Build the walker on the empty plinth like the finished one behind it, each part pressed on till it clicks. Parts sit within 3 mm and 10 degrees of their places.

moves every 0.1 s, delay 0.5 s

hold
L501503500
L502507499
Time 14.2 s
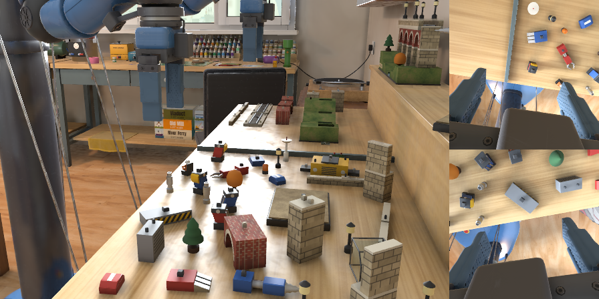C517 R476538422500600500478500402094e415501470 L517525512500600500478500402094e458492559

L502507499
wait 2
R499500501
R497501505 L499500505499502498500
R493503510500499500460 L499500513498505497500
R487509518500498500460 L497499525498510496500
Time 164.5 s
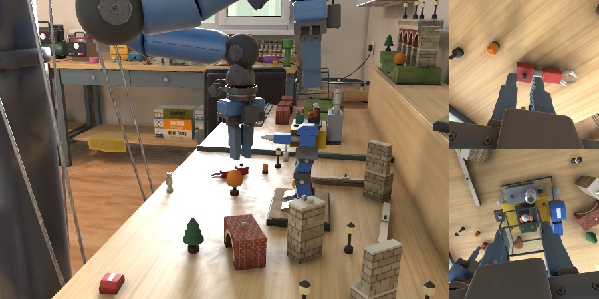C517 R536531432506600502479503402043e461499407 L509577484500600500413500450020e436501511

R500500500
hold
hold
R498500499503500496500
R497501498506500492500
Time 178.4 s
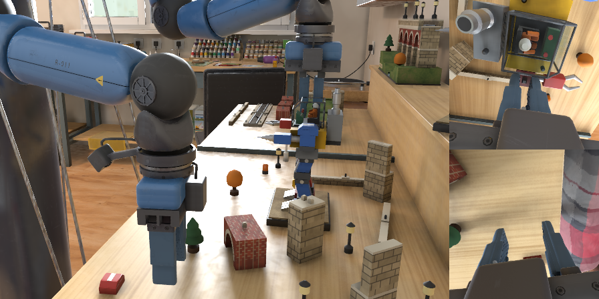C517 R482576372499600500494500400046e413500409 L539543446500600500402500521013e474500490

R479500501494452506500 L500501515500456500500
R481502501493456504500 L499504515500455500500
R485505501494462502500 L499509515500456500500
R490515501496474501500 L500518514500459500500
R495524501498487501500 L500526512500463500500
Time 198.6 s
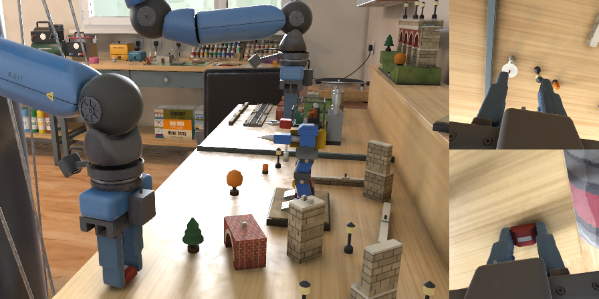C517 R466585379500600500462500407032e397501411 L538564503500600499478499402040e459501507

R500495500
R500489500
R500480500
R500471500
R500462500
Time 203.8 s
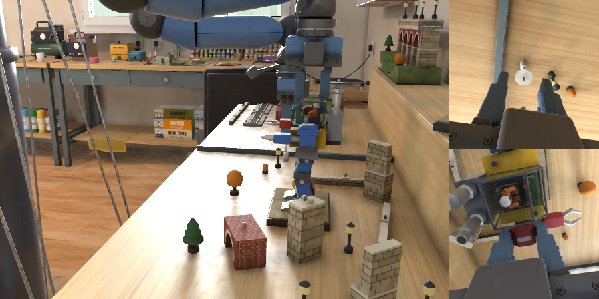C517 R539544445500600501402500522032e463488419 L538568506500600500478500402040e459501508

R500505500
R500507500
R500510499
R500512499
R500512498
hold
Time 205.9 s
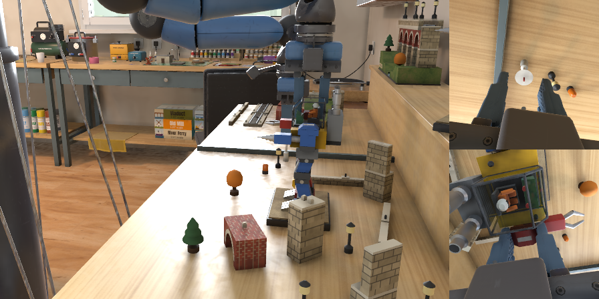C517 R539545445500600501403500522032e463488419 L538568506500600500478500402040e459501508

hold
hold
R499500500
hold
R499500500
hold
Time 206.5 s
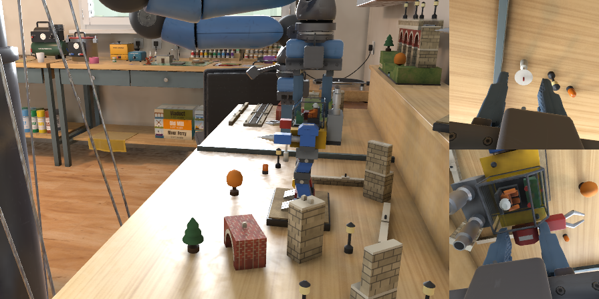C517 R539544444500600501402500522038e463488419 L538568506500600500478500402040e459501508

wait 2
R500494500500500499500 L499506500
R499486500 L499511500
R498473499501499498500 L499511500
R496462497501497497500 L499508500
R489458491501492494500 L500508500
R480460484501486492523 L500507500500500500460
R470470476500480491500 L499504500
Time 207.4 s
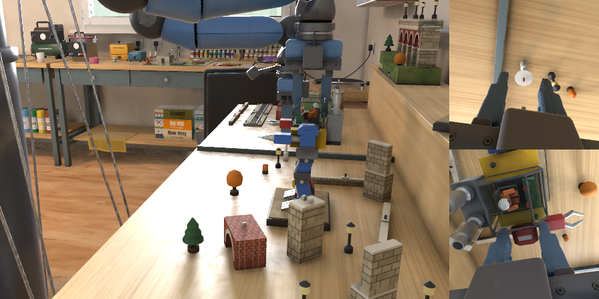C517 R539543444501600501402501522038e462488419 L538570506500600500478500402040e459501508

R464482470499476492500
R460492467497474493500
R459498467495474494500
R459501468494474495500
R459501468493474495500
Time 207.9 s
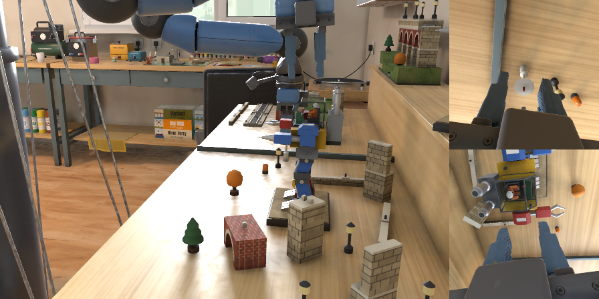C517 R533522440512599504401512506038e452494414 L538574506500600500478500402040e459501508

R459503467492474498500
R458508466492474501500
R457516467492474504500
R456525467492474507500
R456533466492474509500
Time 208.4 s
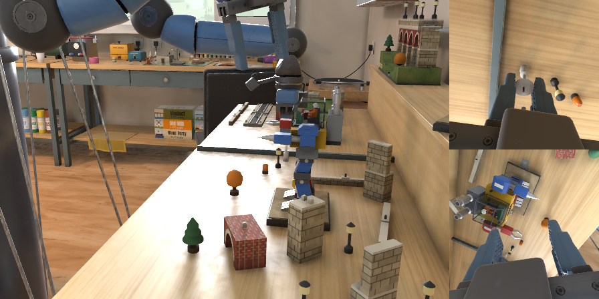C517 R511519422523597505412523458061e427503405 L538575506500600500478500402023e459501508

R457538467494474508500
R460537471496476508500
R464532475498479509500
R474522482499485508500
R485513490499491505500
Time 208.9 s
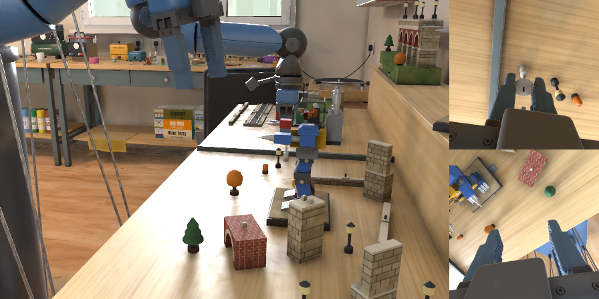C517 R487528404516599501443510418061e403503403 L538574506500600500478500402023e459501508

R494507495
R498502498500499501500
hold
hold
hold
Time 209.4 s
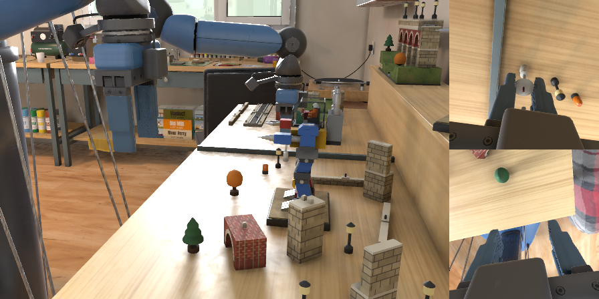C517 R469544391501600500477501403061e391500408 L538574506500600500478500402023e459501508

hold
R501500500
hold
R501499500
hold
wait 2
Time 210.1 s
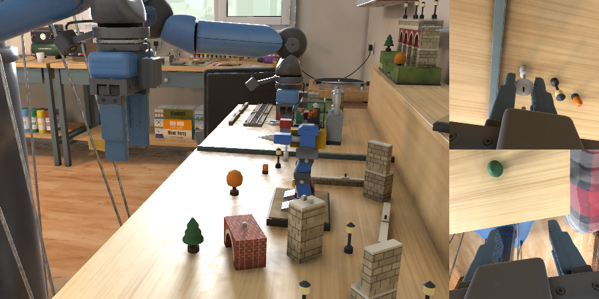C517 R468545390500600500479500402061e391500408 L538574506500600500478500402023e459501508

L500495500
L500489500
L500479500
L500470500
L500462500
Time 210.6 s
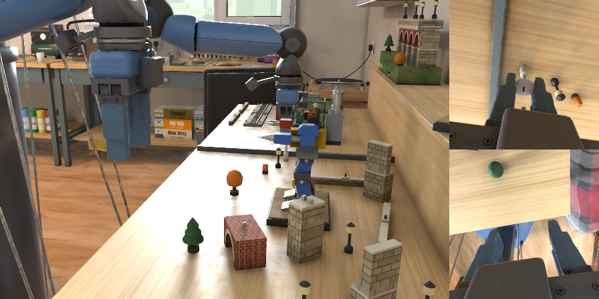C517 R468545390500600500479500402061e391500408 L538574506500600500478500402023e459501508

L500457499
L500455495500500499500
L501454489500500497500
L502455478499500494500
L502455466499500492500
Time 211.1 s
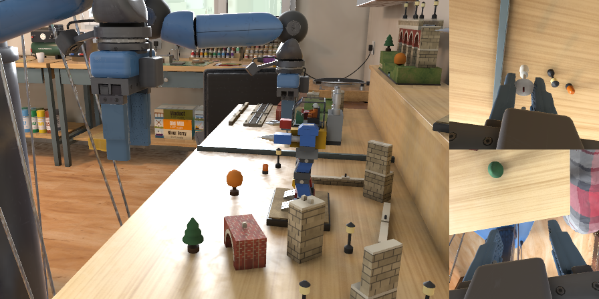C517 R468545390500600500479500402061e391500408 L538561506500600500478500402023e458501508

L502454457498500492500
L503454451496500492500
L503455449495500491500
R500500500 L504457449494500490500
L503464449494501492500
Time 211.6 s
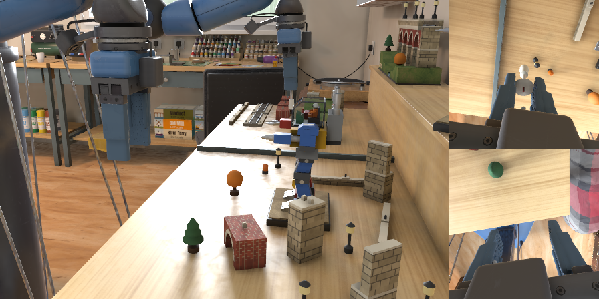C517 R468545390500600500479500402061e391500408 L539536496509600499479501402023e457501506

L502472448494501495500
L501483449495501498500
L501493450496501500500
L500498450497500503500
L499500450499500505500
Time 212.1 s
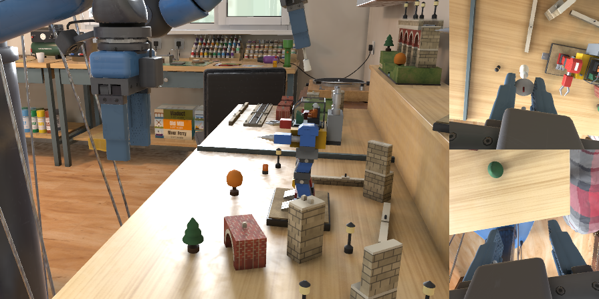C517 R468545390500600500479500402061e391500408 L540512469526596491478496402023e462499498

L499502452501501507500
L499505455502501508500
L498513463504500508500
L498521472505500507500
L498529484505500507500
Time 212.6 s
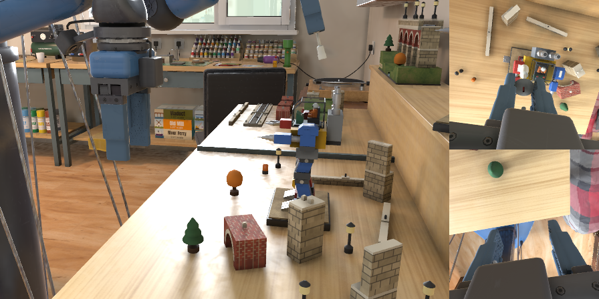C517 R468545390500600500479500402061e391500408 L540508441523596485478491403023e470494486

L498534495505500507500
L498533500504500506500
L498527501503500504500
L499519501502500503500
L499511501502500502500
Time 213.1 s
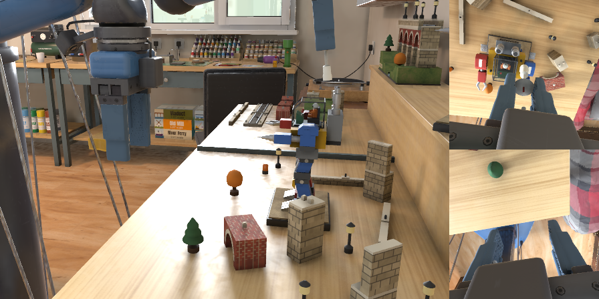C517 R468545390500600500479500402061e391500408 L539517422508599494479496402023e477487475

L500504500
L500501500
hold
hold
L499501501
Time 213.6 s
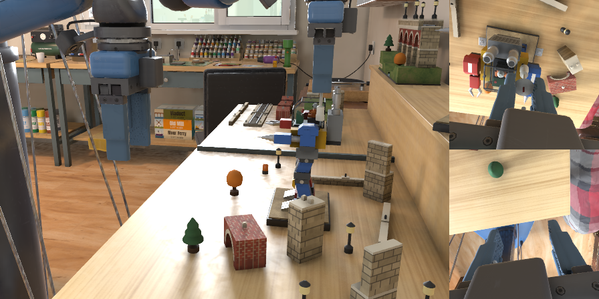C517 R468545390500600500479500402061e391500408 L538530423500600500479500402023e478486474

hold
L500501501
L500501501
L500503500
L500505500
L500505500
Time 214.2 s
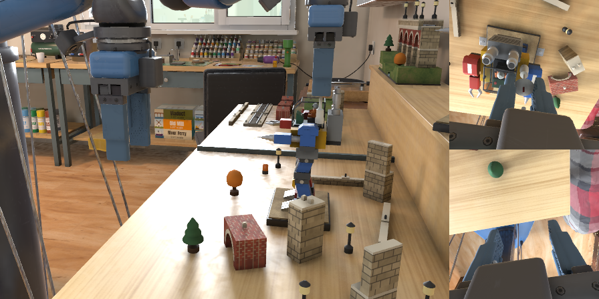C517 R468545390500600500479500402061e391500408 L538531423500600500479500402023e478486474

L499505500
L500503500
hold
L500502500500500501500
hold
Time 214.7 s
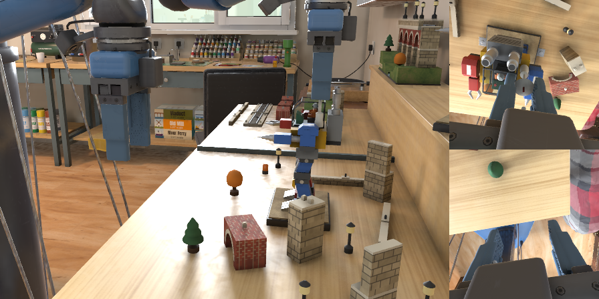C517 R468545390500600500479500402061e391500408 L538533423500600500479500402023e478486474

hold
L499504500
L499507500
L499510500
L499512500
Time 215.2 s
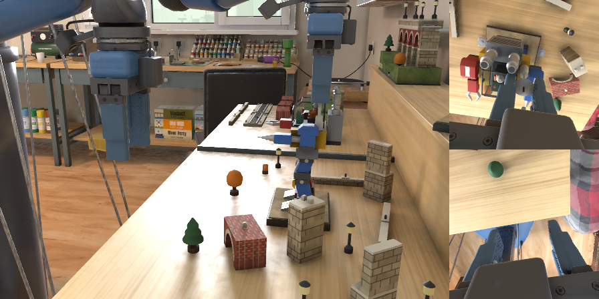C517 R468545390500600500479500402061e391500408 L538534423500600500479500402023e478486474

L499512500
hold
hold
L499507501
L499502501
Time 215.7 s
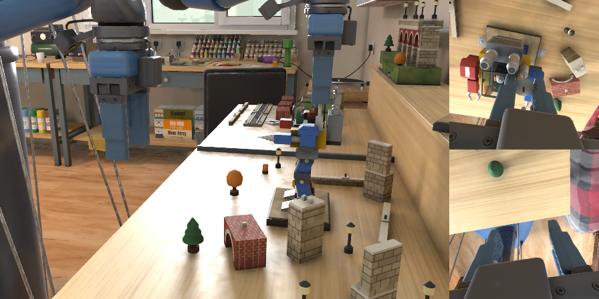C517 R467545390500600500479500402061e391500408 L538534423500600500479500402023e478486474

L499499500
L499498500
L499497500
hold
hold
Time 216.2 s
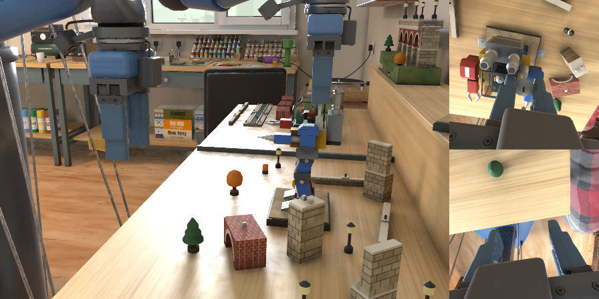C517 R468545390500600500479500402061e391500408 L538534423500600500479500402023e478486474

hold
L500497500500500500510
hold
hold
L499499500
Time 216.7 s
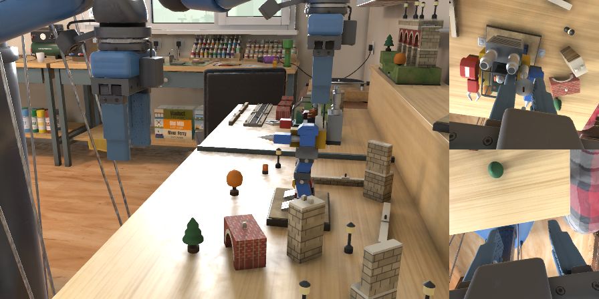C517 R468545390500600500479500402061e391500408 L538534423500600500479500402023e478486474

hold
hold
hold
L500493500
L499486500
L499483501
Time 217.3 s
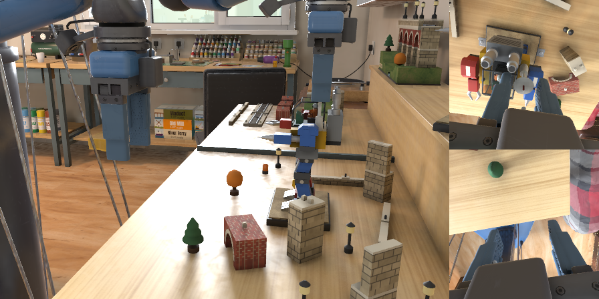C517 R468545390500600500479500402061e391500408 L538533423500600500479500402033e478486474

L499484503
L498490510500500499500
L496497519499500499494
L493503533
L490507544
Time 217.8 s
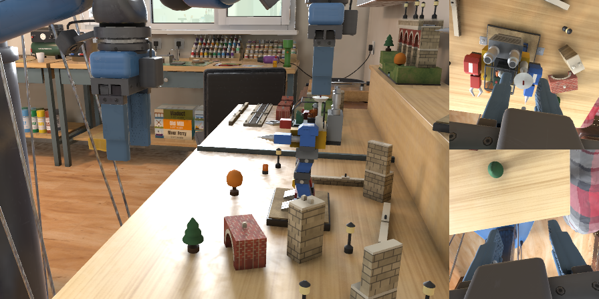C517 R468545390500600500479500402061e391500408 L538527423500600500479500402033e478486474

L489515550
L488523553
L488532553501500501500
L488537553
L488539552
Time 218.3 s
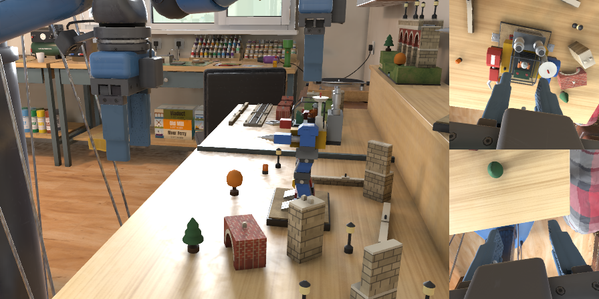C517 R468545390500600500479500402061e391500408 L535527437501600499479499402027e473492482

L488539551501500500500
L490539544
L492539534
L495539521
L498538510
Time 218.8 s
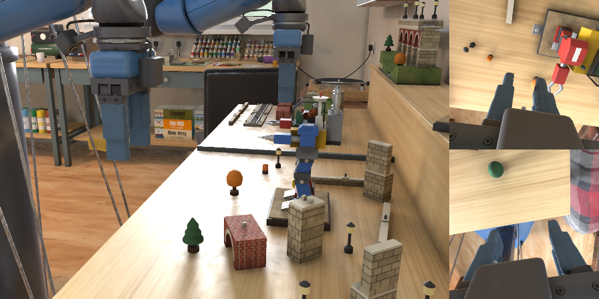C517 R468545390500600500479500402061e391500408 L528547469500600499479499402027e457501499

L499535503
L500530501
L500521500
L500512500
L500505500
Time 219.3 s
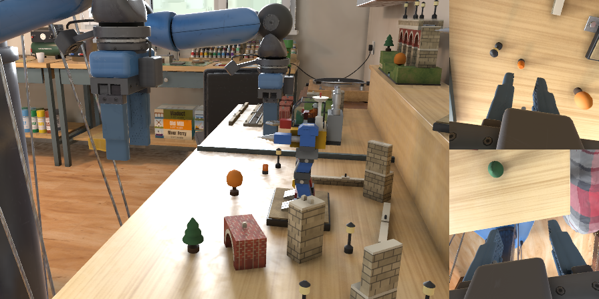C517 R468545390500600500479500402061e391500408 L525567482500600500479500402027e449503505

L500501500
hold
hold
L499505500
L499510500
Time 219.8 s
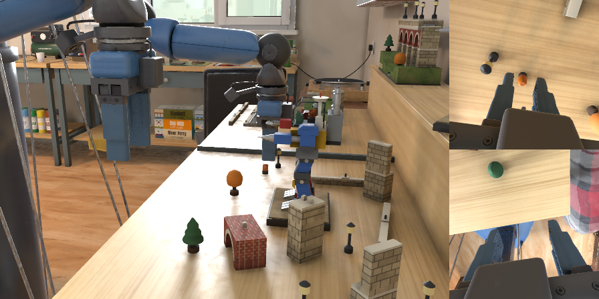C517 R468545390500600500479500402061e391500408 L525577483500600500479500402027e450502504

L500511500
L500510500
hold
hold
L500500500
L500500501500500500473
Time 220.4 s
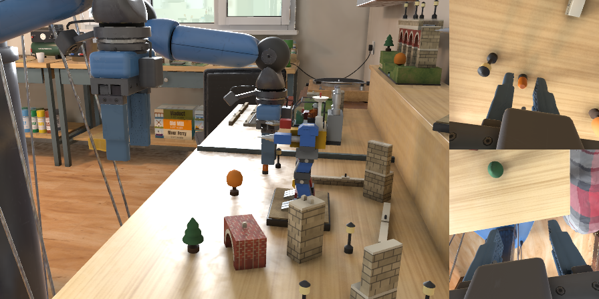C517 R468545390500600500479500402061e391500408 L525580483500600500479500402027e451502504

hold
L500500500
hold
hold
hold
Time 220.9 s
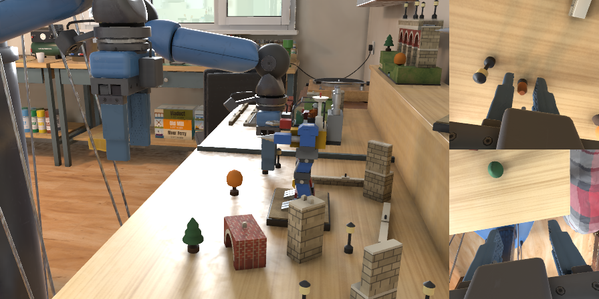C517 R468545390500600500479500402061e391500408 L525582483500600500479500402027e451502504

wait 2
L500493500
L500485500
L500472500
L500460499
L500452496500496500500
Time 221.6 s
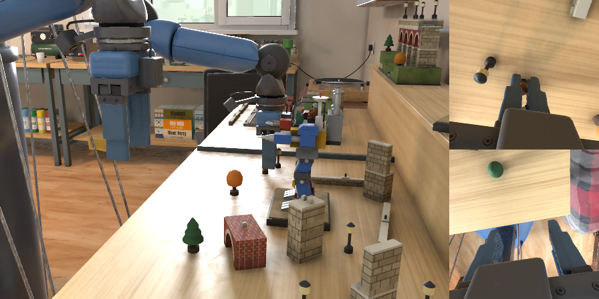C517 R468545390500600500479500402061e391500408 L525582483500600500479500402011e451502504

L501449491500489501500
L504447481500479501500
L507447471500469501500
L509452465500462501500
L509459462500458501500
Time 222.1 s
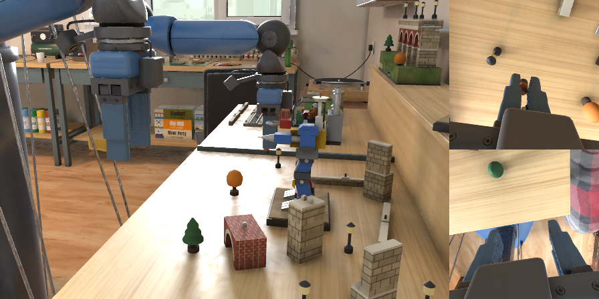C517 R468545390500600500479500402061e391500408 L525565482501600500481500402013e448503505

L509472461500456500500
L509484461500456500500
L508493461500456500500
L508498463500458500500
L507502469499465500500
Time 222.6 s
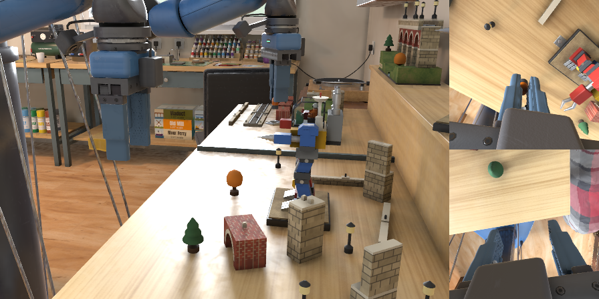C517 R468545390500600500479500402061e391500408 L529536464500600500548500412011e458500499

L505504477499473500500
L503508487499484499500
L501509495500493499500
L500506499
hold
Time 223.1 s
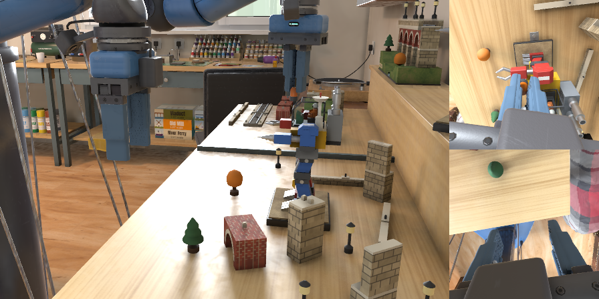C517 R468545390500600500479500402061e391500408 L533534446499600500593501463011e468495488

L500500500
hold
hold
L500500500
L500501499
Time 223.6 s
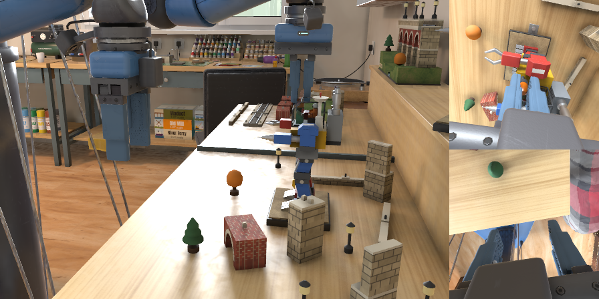C517 R468545390500600500479500402061e391500408 L534538442500600500598500478011e469495486

L500503499
L500505500
L499506500
L499506500
L500506500
L500505500
L500503500
hold
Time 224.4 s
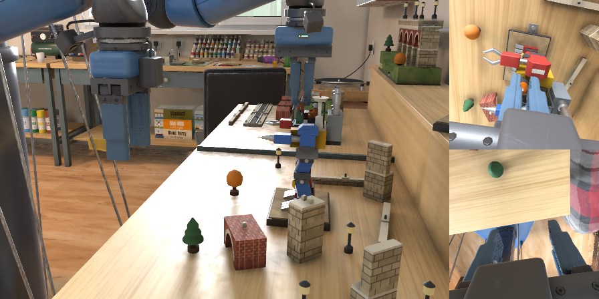C517 R468545390500600500479500402061e391500408 L534539442500600500598500478011e469495487

hold
L500505500
L500508500
L500510500
L500512500
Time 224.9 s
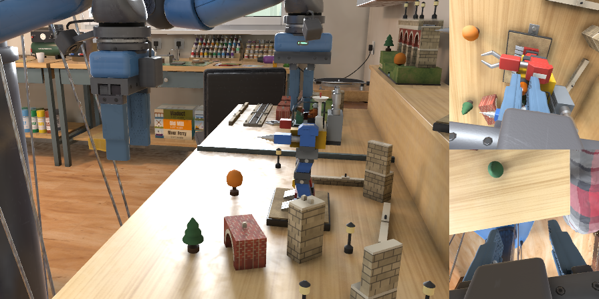C517 R468545390500600500479500402061e391500408 L534541442500600500598500478011e468495487

L500513500
hold
hold
L500507500
L500503500
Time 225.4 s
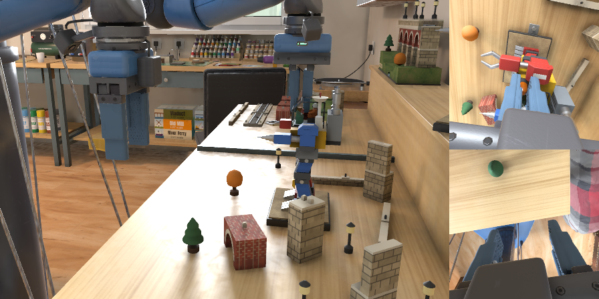C517 R467545390500600500479500402061e391500408 L534542442501600499598499478011e469495487

L500500500
L500498500
hold
hold
L500498499500500500510
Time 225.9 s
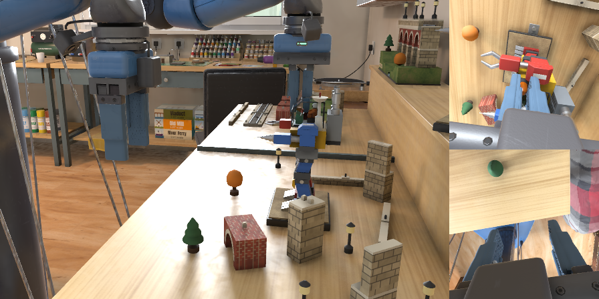C517 R468545390500600500479500402061e391500408 L534542442500600500598500478011e468495487

L500498499500500500509
hold
hold
hold
hold
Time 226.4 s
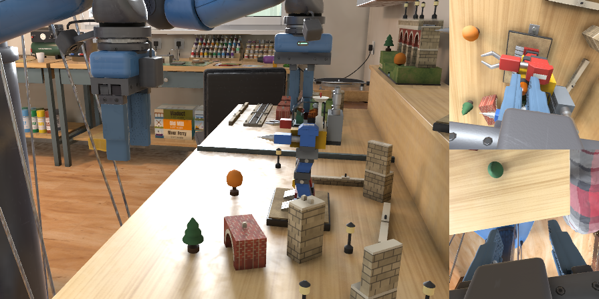C517 R468545390500600500479500402061e391500408 L534542442500600500598500478011e469495487

hold
L500500501
hold
hold
hold
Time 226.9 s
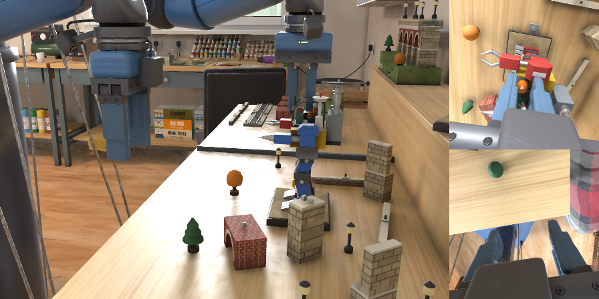C517 R468545390500600500479500402061e391500408 L534541442500600500598500478020e469495487

L500492500499500498500
L500482499497500497500
L501469499497500496500
L501460498497500496500
L500463490498500495500
L498474480500499495540
